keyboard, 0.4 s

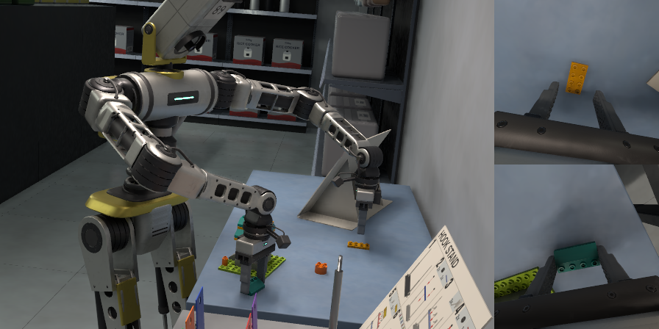R 62 656 1511, 0 100 0, -52 0 -85, 62. L 378 612 1869, 1 100 0, 18 0 98, 55. Base. Camera 675, 2 23 97, 100 -7 0

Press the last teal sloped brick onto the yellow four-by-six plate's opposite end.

R> d1 r58 w2 q7 x10
